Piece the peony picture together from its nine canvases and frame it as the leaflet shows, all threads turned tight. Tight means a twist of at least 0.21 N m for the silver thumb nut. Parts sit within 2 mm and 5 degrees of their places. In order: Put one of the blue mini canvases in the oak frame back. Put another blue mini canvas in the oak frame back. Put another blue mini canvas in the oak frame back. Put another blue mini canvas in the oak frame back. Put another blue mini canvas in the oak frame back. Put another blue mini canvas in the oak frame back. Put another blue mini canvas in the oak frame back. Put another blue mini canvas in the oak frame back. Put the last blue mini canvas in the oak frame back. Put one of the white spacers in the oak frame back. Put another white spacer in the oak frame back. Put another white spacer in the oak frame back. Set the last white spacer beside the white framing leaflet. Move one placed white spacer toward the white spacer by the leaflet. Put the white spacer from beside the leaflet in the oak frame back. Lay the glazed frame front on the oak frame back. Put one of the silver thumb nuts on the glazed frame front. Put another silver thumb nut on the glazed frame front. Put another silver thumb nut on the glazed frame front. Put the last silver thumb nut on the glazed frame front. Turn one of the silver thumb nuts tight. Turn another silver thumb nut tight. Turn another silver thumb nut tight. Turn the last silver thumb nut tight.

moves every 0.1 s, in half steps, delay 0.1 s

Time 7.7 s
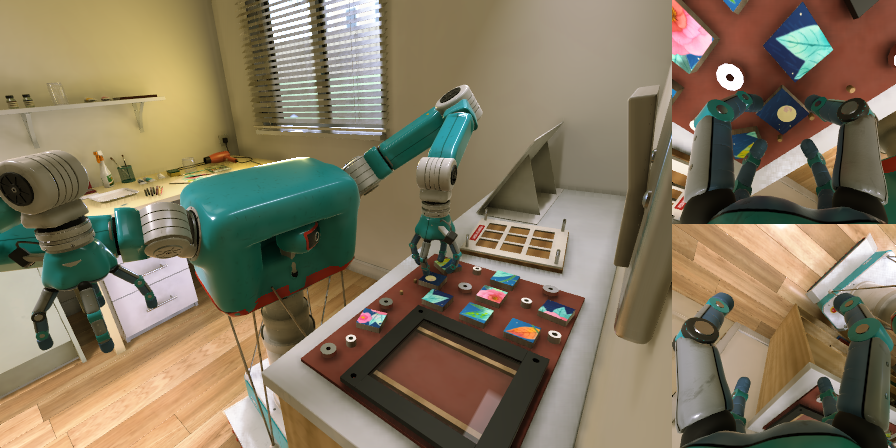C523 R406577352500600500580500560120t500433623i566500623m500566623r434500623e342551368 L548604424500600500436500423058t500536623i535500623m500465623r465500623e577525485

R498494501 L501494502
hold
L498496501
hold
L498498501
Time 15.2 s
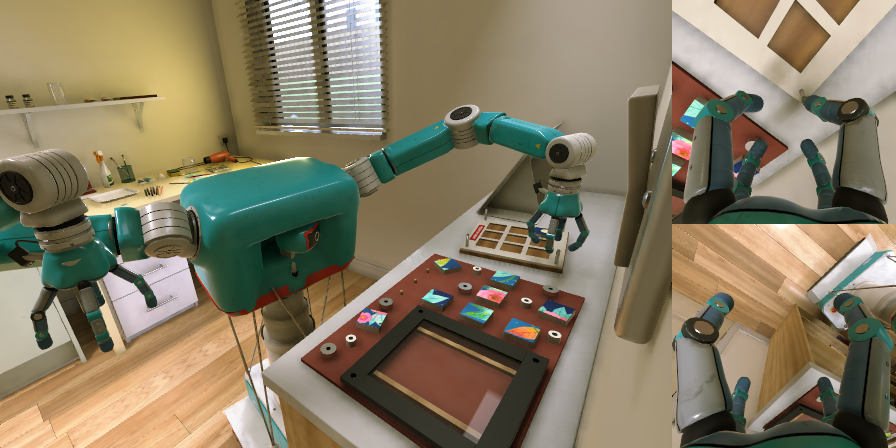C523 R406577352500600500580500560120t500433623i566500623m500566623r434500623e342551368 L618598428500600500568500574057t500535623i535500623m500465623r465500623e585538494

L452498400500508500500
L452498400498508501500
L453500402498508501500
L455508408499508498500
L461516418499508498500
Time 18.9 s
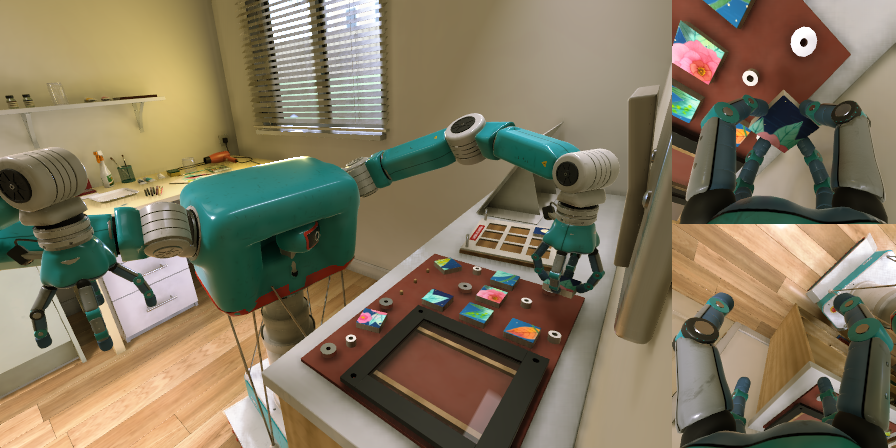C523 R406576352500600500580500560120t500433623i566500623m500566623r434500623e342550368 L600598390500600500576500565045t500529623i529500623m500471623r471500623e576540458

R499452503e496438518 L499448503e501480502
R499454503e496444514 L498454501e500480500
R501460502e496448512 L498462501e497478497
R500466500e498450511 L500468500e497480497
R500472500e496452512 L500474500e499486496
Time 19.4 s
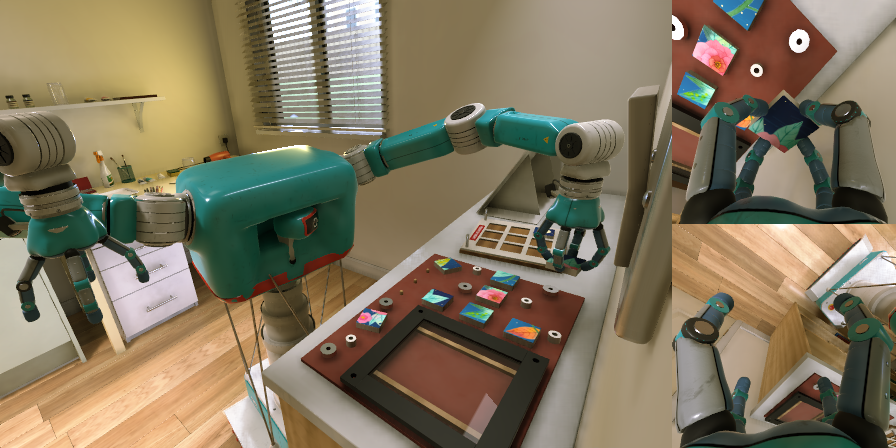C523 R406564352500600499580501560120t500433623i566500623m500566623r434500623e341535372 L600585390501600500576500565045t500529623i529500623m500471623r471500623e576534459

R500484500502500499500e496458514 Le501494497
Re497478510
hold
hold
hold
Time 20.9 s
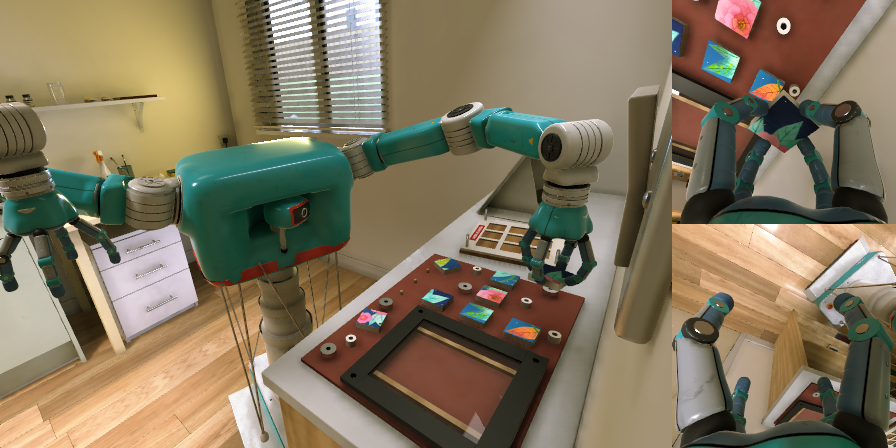C523 R388562365500600500587500549120t500433623i566500623m500566623r434500623e326526397 L585583377500600500584500554045t500529623i529500623m500471623r471500623e570532447

hold
hold
hold
hold
hold
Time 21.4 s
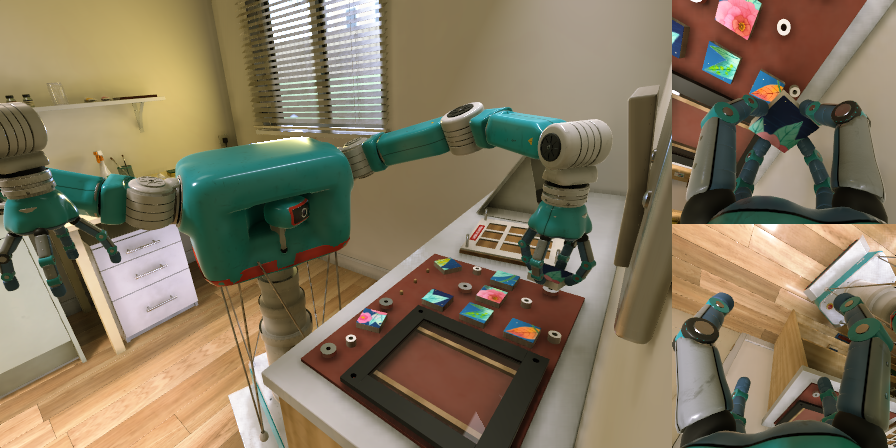C523 R387562366500600500587500549120t500433623i566500623m500566623r434500623e325526397 L585583377500600500584500554045t500529623i529500623m500471623r471500623e570532448

hold
L502498504500502500500 B500500500
L512500523500508500500
L522502547500518500500
L540510572500528500500
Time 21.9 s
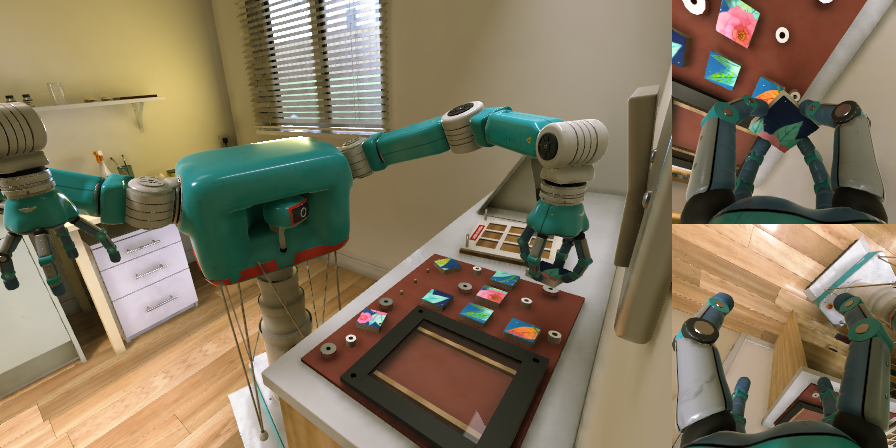C523 R387562367500600500587500548120t500433623i566500623m500566623r434500623e325526398 L586584379501600500586500552045t500529623i529500623m500471623r471500623e571532450

L550514591500536500500
L554514603500540500500
L555514605500540500500
L555516606501542502500
L556516608501542502500
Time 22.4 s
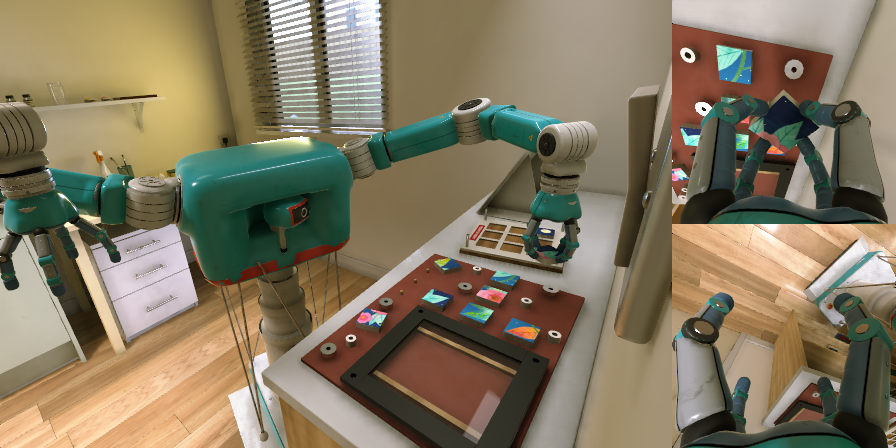C523 R387562366500600500588500548120t500433623i566500623m500566623r434500623e325526398 L601588406500600499599500517045t500529623i529500623m500471623r471500623e584532474

L556516608502542499500
L557514606502542499500
L557514606500542500500
L557516606500542500500
L555518606502542499500
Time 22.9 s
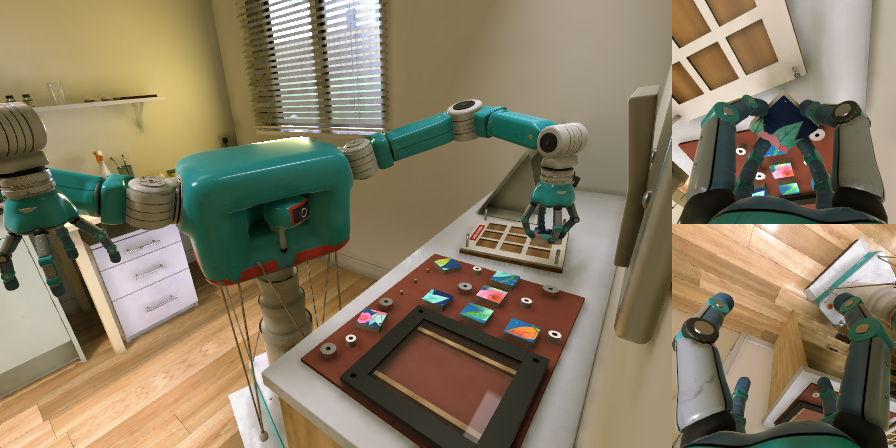C523 R387562366500600500588500548120t500433623i566500623m500566623r434500623e325526398 L617593435500600499597500477045t500529623i529500623m500471623r471500623e588534499

L555522605502540499500
L550534596500538500500
L542544582500534500500
L528546553502522499500
L513540525500510500500
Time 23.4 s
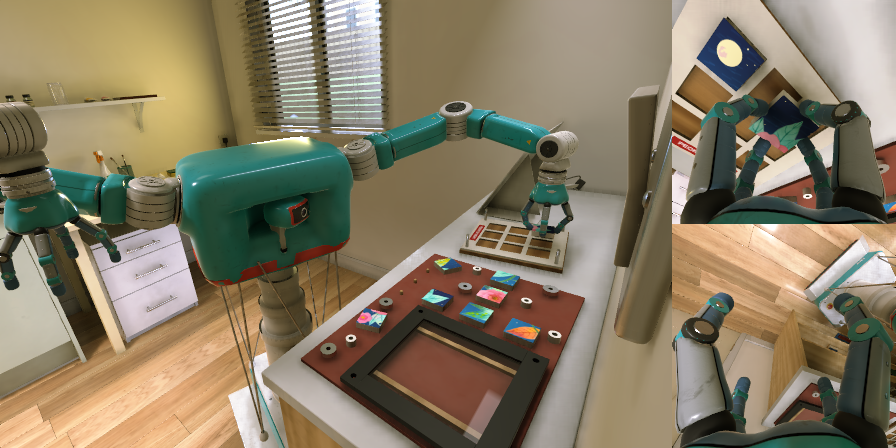C523 R387562366500600500588500548120t500433623i566500623m500566623r434500623e325526398 L630603460500600500584500445045t500529623i529500623m500471623r471500623e586536515

L505524509
hold
hold
hold
L500508500
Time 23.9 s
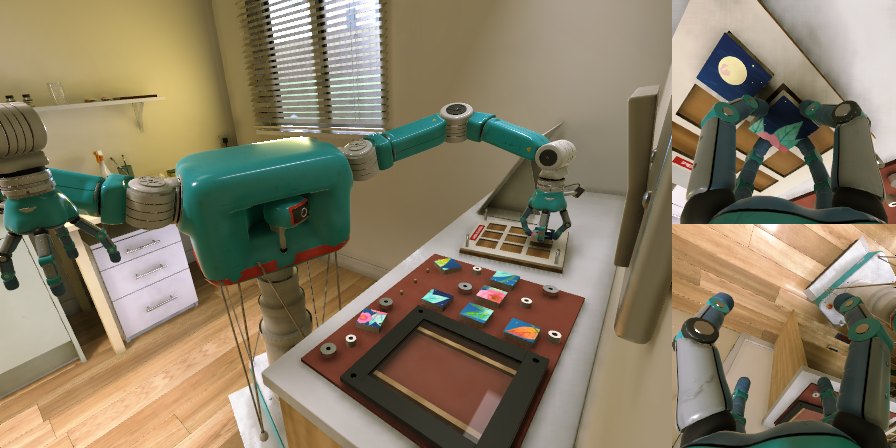C523 R387562366500600500588500548120t500433623i566500623m500566623r434500623e325526398 L631608462500600500582500443045t500529623i529500623m500471623r471500623e586537516

L501518502
L499518503
L498512501499500498500e500494496
L500504500e500494496
hold
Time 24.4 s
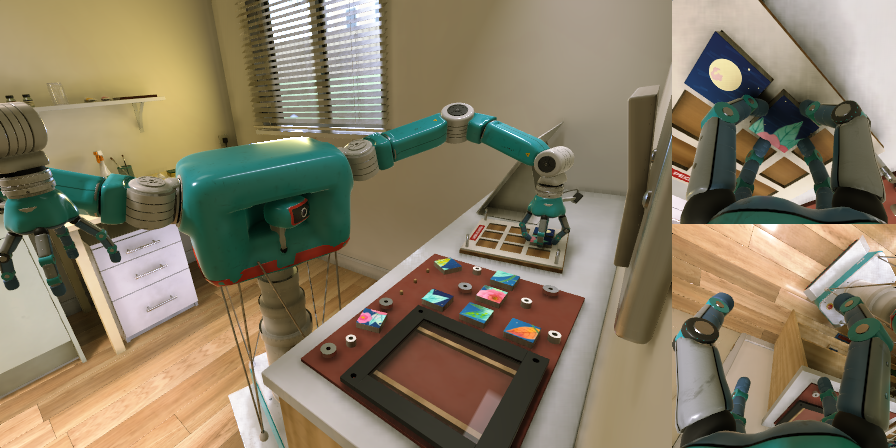C523 R387562366500600500588500548120t500433623i566500623m500566623r434500623e325526398 L631612462501600500582499443045t500529623i529500623m500471623r471500623e586537515

hold
hold
L498500501t500495498i492500498m500508498r508500498
L497500499t500499500i499500500m500501500r501500500
Lt500501500i501500500m500499500r499500500
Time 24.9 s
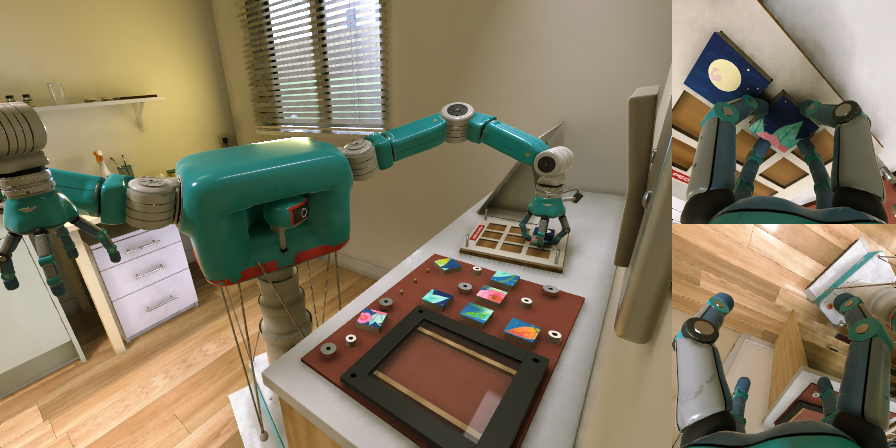C523 R387562366500600500588500548120t500433623i566500623m500566623r434500623e325527398 L631612462501600499582499443045t500529623i529500623m500471623r471500623e586537515

Lt500503500i503500500m500497500r497500500
L497496499
L497490499m500498500
L497470499i501500500
L494450497500504500500t500502500i503500500m500498500r497500500
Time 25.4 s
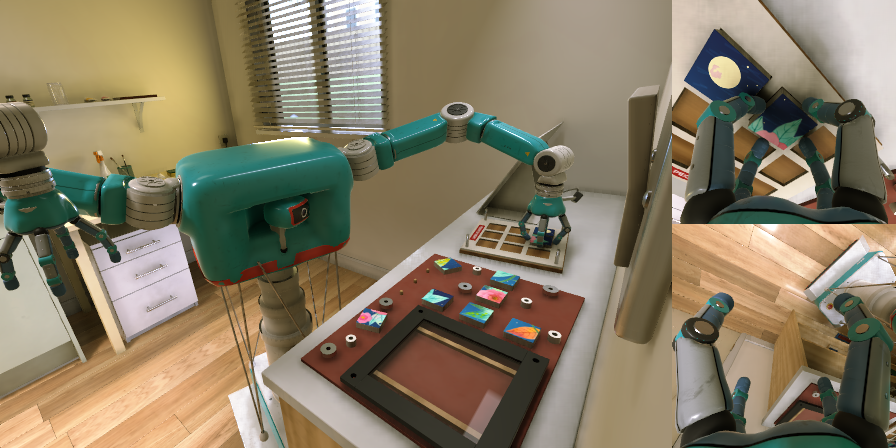C523 R387562366500600500588500548120t500433623i566500623m500566623r434500623e325527398 L631611462501600500582499443051t500533623i533500623m500468623r468500623e586537515

L469440480500518500500m500498500
L441442461500534500500t500502500m500498500
L419460448500546500500m500498500
L406482441501554502500t500501500r499500500
L401494436501558502500
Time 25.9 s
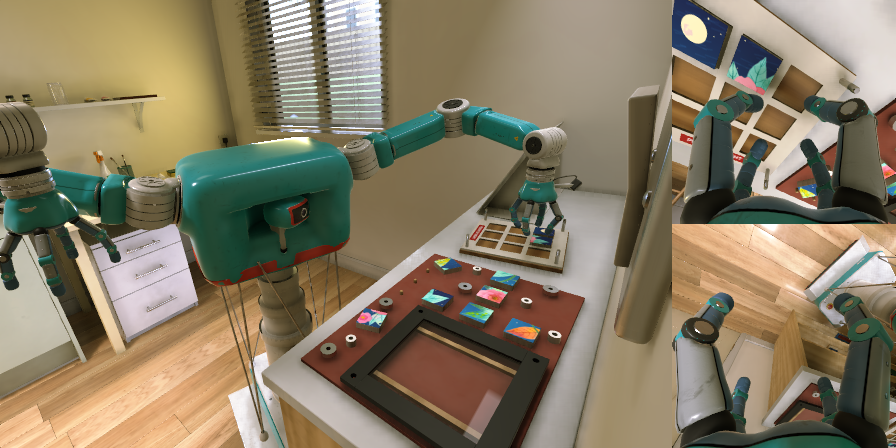C523 R387562366500600500587500548120t500433623i566500623m500566623r434500623e325527398 L617598453501600499563499422056t500535623i535500623m500465623r465500623e584534517

L401498436500558500500
L401498436500556500500
L401496436501556502500e508492451
L401498436501558502500
L401498434500558500500
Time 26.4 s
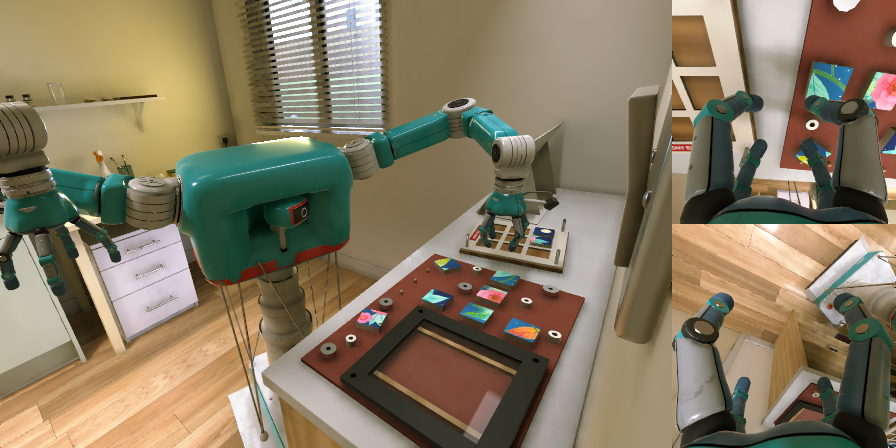C523 R387561366500600500587500548120t500433623i566500623m500566623r434500623e325526398 L589598435500600500513500401057t500535623i535500623m500465623r465500623e586533508

L401498436500556500500
L401498436501556502500
L401498436499556503500e494498415
L402500438498556501500e488498412
L406506441500554500500e484506409
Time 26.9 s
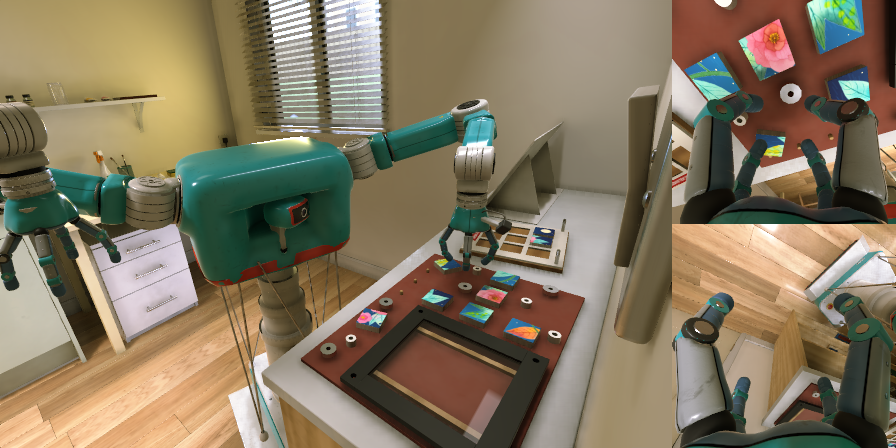C523 R387562366500600500587500548120t500433623i566500623m500566623r434500623e325526398 L562598417500600500459500409057t500535623i535500623m500465623r465500623e587533486

L417516449500548500500e481510415
L443526464500532500500
L467528481498518501500
L487518493
L497504499500502500500
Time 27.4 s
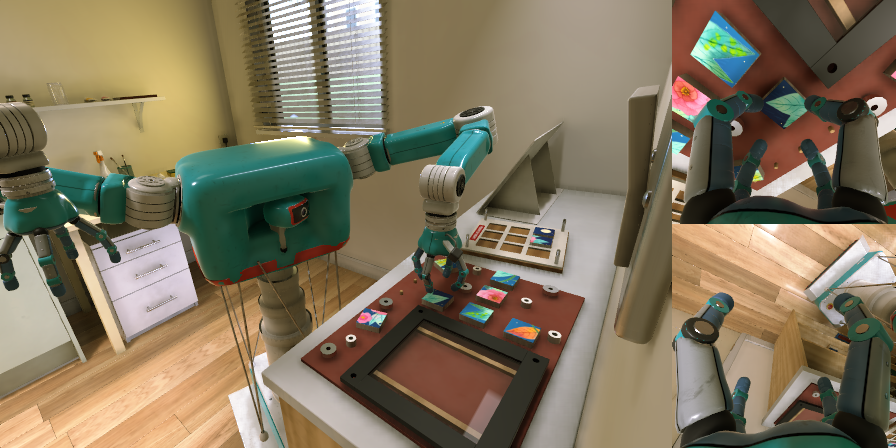C523 R387562366500600500587500549120t500433623i566500623m500566623r434500623e325526398 L546604407500600500432500427057t500535623i535500623m500465623r465500623e583536467

L499498503500500500500
hold
L501498502
L502508499
L502520499
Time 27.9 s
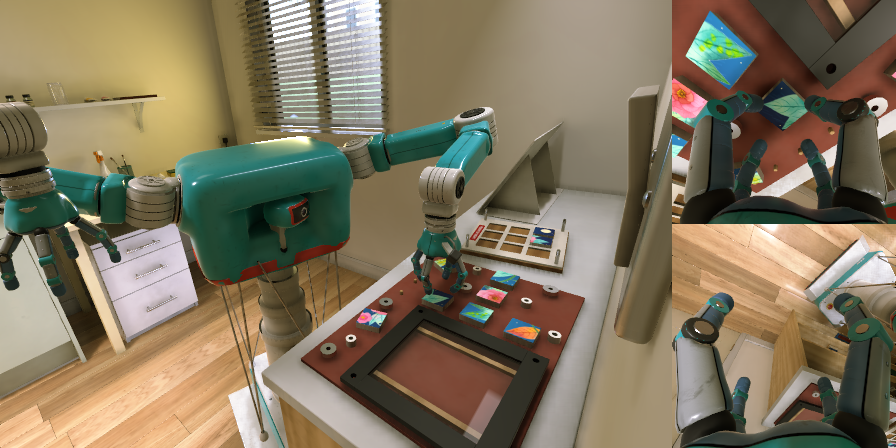C523 R387562366500600500587500548120t500433623i566500623m500566623r434500623e325526398 L546605407500600500432500427057t500535623i535500623m500465623r465500623e583536467

L503528501
L501532502t500496500i496500500m500504500r504500500
L501528502i495500500m500505500r505500500
L500518500t500495500i495500500r505500500
L498508501t500495500i495500500m500505500r505500500
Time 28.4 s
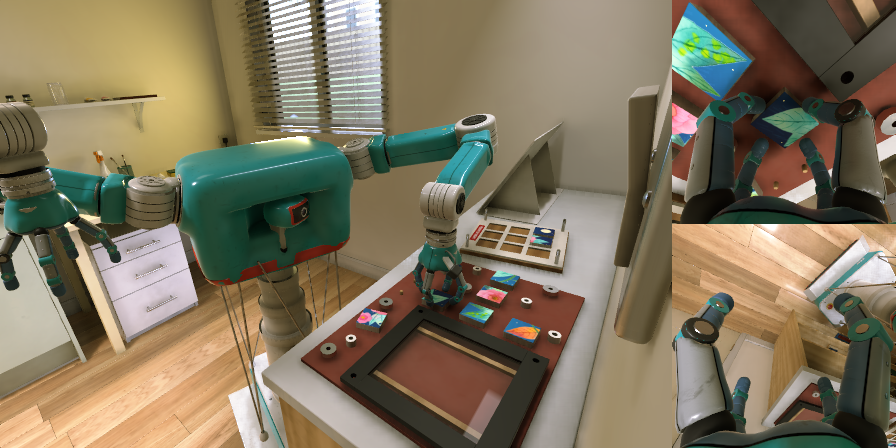C523 R387562366500600500587500549120t500433623i566500623m500566623r434500623e325526398 L547613407500600500432500427051t500532623i532500623m500468623r468500623e583540466

Li495500500m500505500r505500500
Lt500499500i498500500m500501500r502500500
Lt500495499i492500498m500508498r507500498
Lt500491497i485500495m500514495r514500495
Lt500488495i482500493m500517493r517500493
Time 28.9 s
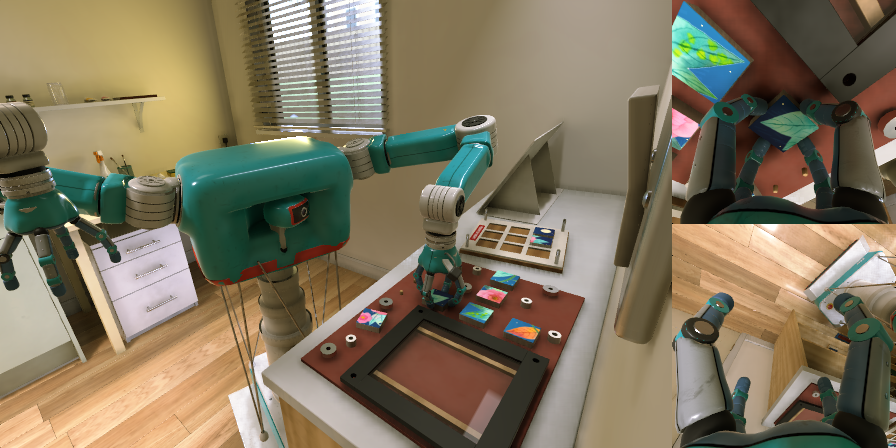C523 R387562366500600500587500549120t500433623i566500623m500566623r434500623e325526398 L547613407500600500432500427046t500530623i530500623m500470623r470500623e583541465

L500494500t500489496m500516494r516500494
L501472502
L506448503498502501500
L529434517500514500500i484500494
L556430534500528500500
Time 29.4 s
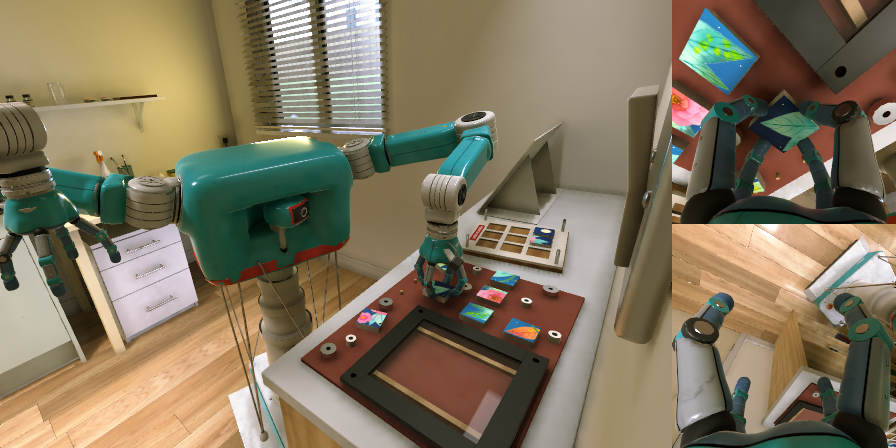C523 R387562366500600500587500549120t500433623i566500623m500566623r434500623e325526398 L548606407499600500430500428045t500529623i529500623m500471623r471500623e583538467

L580450546500542500500
L597476556500552500500e516492587
L603492559500556500500e512498588
L604496561499556498500e507500582
L605496563499558498500
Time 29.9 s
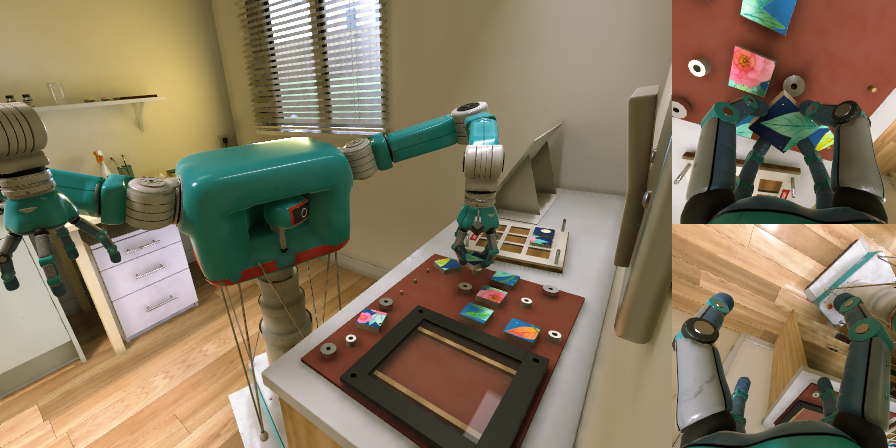C523 R387562366500600500587500549120t500433623i566500623m500566623r434500623e325527397 L572598421499600500406499465045t500529623i529500623m500471623r471500623e587535488

L606498560502558499500
L605498558502556499500
L603498559500556500500
L604498561499558498500
L601504560501556497500
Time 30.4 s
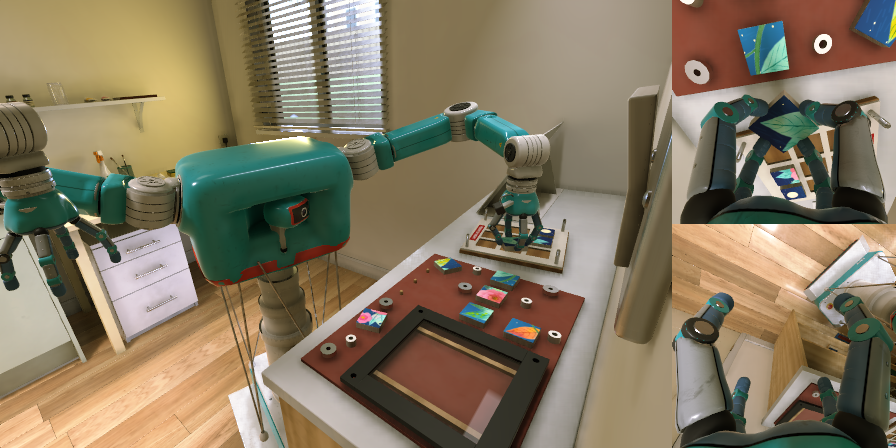C523 R387562366500600500587500549120t500433623i566500623m500566623r434500623e325526398 L601598438499600500402499518045t500529623i529500623m500471623r471500623e587536506

L594518555502552499500
L583530547500546500500
L555538532499532498500
L524538517499516498500
L507522505
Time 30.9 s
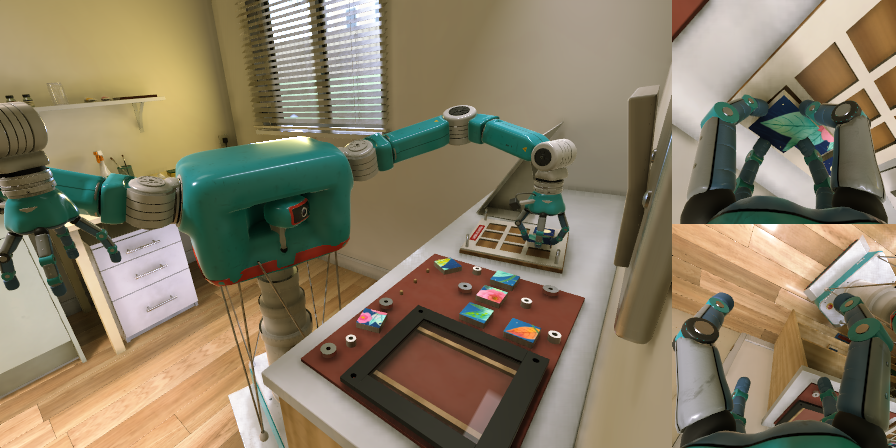C523 R387562366500600500587500549120t500433623i566500623m500566623r434500623e325526398 L622605449499600500416500554045t500529623i529500623m500471623r471500623e587538511

hold
hold
L498498501
hold
hold
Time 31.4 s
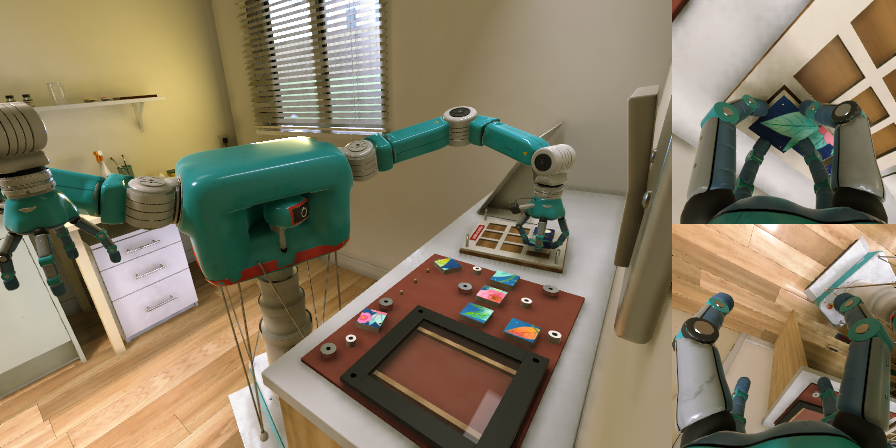C523 R387562366500600500587500548120t500433623i566500623m500566623r434500623e325526398 L622607450500600500416500555045t500529623i529500623m500471623r471500623e587539511

L501508502502502499500e501496493
L501518502
L500518500500502500500
L500514500
L500506500
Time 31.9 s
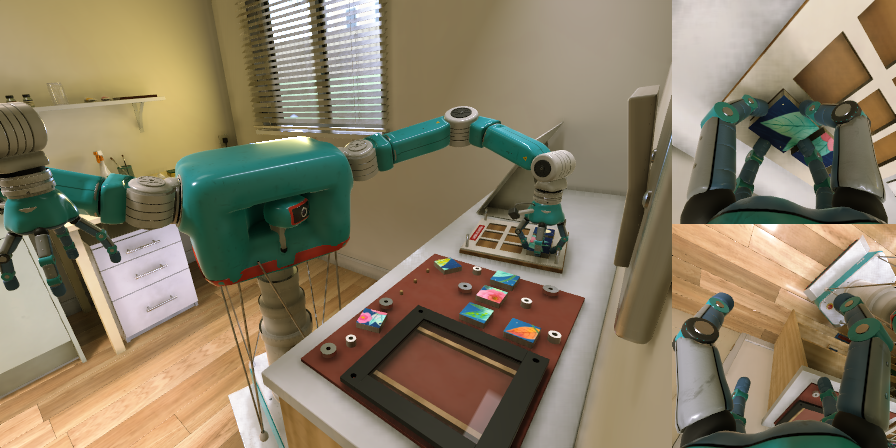C523 R387562366500600500587500549120t500433623i566500623m500566623r434500623e325526398 L623611450500600500417500556045t500529623i529500623m500471623r471500623e588539510

hold
hold
Lt500492497i487500496m500512496r512500496
L498500501t500497499i496500499m500504499r504500499
L497500499t500501500i501500500m500499500r499500500
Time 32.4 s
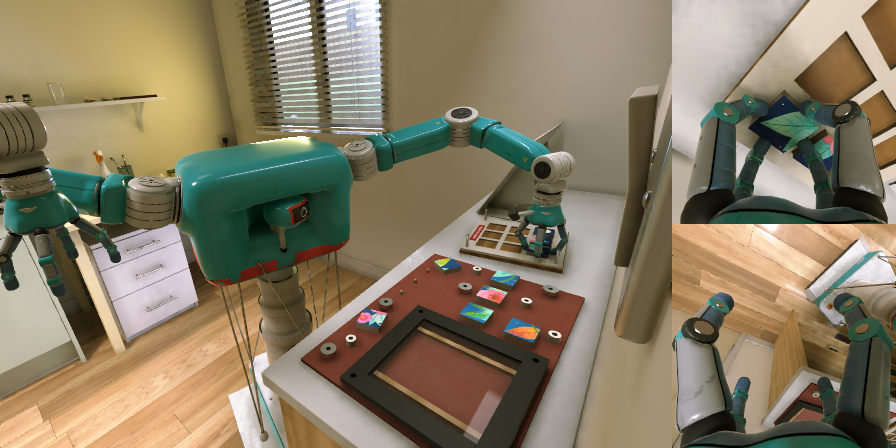C523 R387562366500600500587500549120t500433623i566500623m500566623r434500623e325526398 L623612449500600500417500556045t500529623i529500623m500471623r471500623e588540509

Lt500502500i502500500m500498500r498500500
L497496499t500503500i503500500m500497500r497500500
L498490501i502500500m500498500
L498470501t500501500
L493450499498498501500t500503500i504500500m500497500r496500500
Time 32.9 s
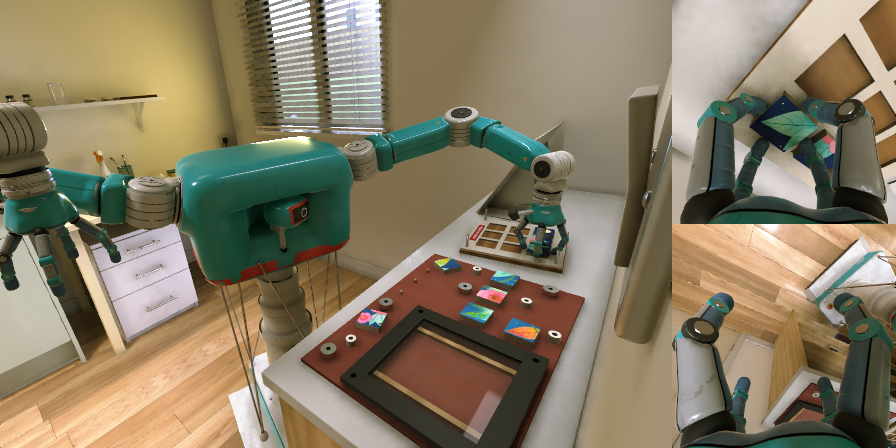C523 R387562366500600500587500549120t500433623i566500623m500566623r434500623e325526398 L622611449500600501417499556052t500533623i532500623m500467623r468500623e588540509

L463440494500488500500t500504500i504500500m500497500
L433442492500480500500m500497500r496500500
L409460489500474500500i502500500
L392482486500468500500
L386494485499466503500m500499500
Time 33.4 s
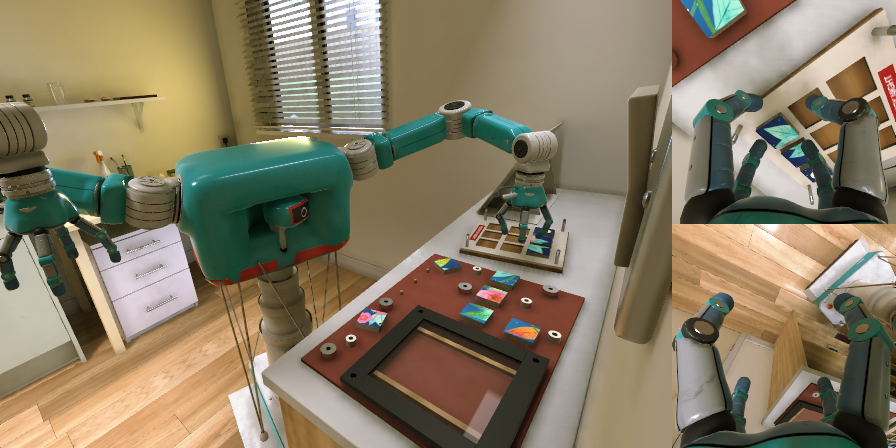C523 R387562366500600500587500549120t500433623i566500623m500566623r434500623e325526398 L606598447500600500409500542059t500536623i536500623m500464623r464500623e585535515

L387496487499466503500
L387498487498466501500
L387500487500466500500
L393508486501468502500e507494474
L406516488499472503500
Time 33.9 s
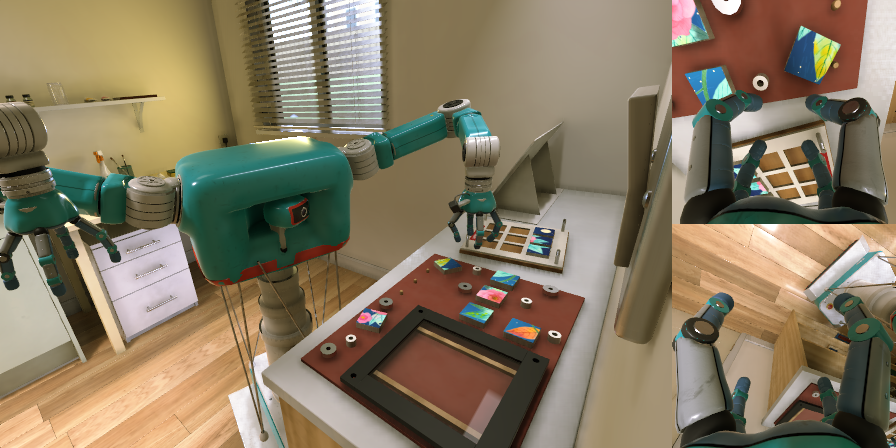C523 R387562366500600500587500549120t500433623i566500623m500566623r434500623e325526398 L575598443500600500401500511060t500537623i536500623m500463623r463500623e585534514

L433524492498480501500
L462528497500488500500
L487518500501494502500
L496504500
hold
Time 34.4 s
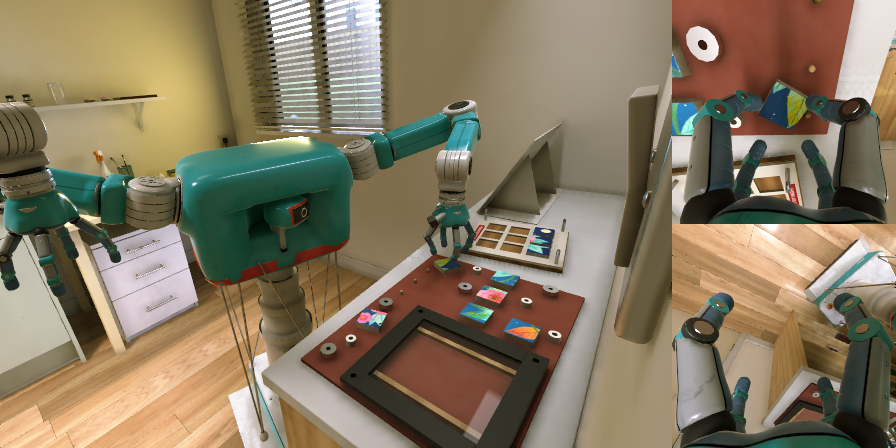C523 R387562366500600500587500549120t500433623i566500623m500566623r434500623e325526398 L562604442499600500400499498060t500537623i536500623m500463623r463500623e587535507

hold
L500508500499500498500
L500522500
L498530501
L498534501t500496500i496500500m500504500r504500500
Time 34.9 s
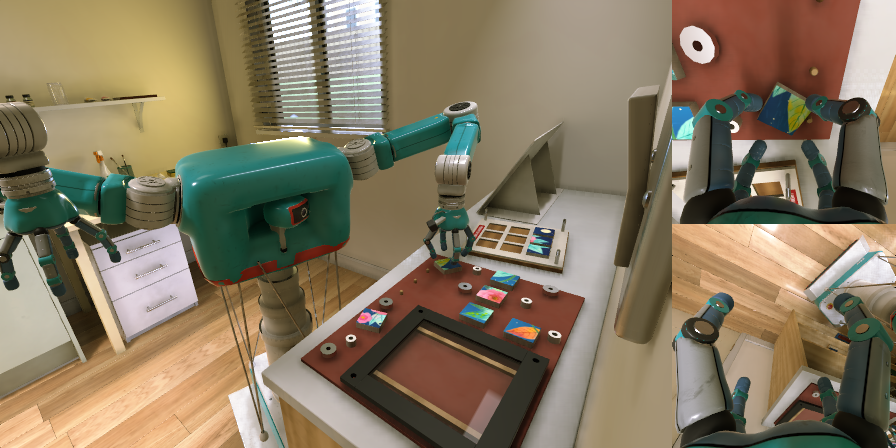C523 R387562366500600500587500548120t500433623i566500623m500566623r434500623e325526398 L562607442500600500400500498060t500537623i536500623m500463623r463500623e587535507

L498528501i495500500
L501520502t500496500i495500500m500504500r504500500
L501508502t500496500i495500500m500504500r504500500
Lt500496500i495500500m500504500r504500500
Lt500496500i495500500m500504500r504500500
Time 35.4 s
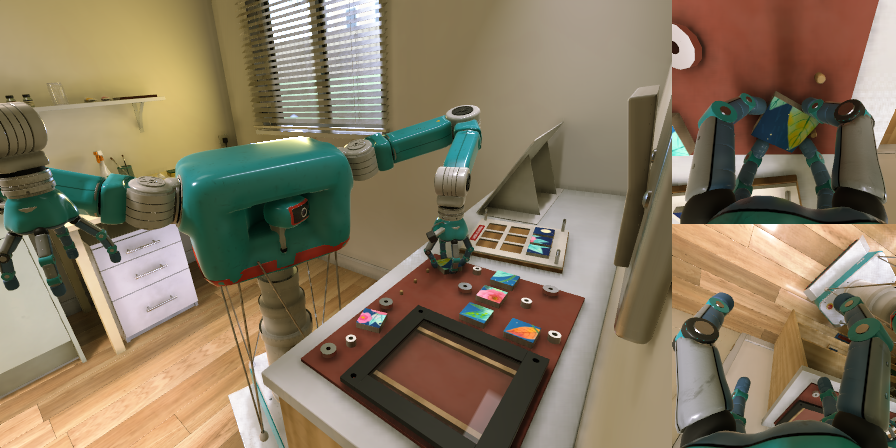C523 R387562366500600500587500548120t500433623i566500623m500566623r434500623e325526398 L562614442500600500400500498050t500532623i531500623m500468623r468500623e588538505

Lt500498500i497500499m500503500r503500500
Lt500494498i490500497m500509498r509500498
Lt500490496i484500494m500515495r515500495
L500494500t500488496i483500494m500517494r517500494
L500476500500498500500t500489496
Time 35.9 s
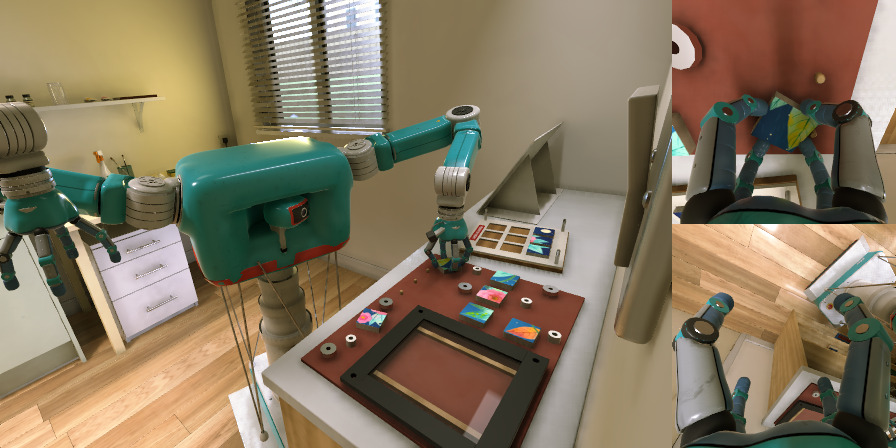C523 R387562366500600500587500548120t500433623i566500623m500566623r434500623e325526398 L562614442500600500400500498047t500530623i529500623m500470623r469500623e588538505

L504454503
L519436515500494500500
L543430530500486500500
L566448545500480500500
L583470556500474500500
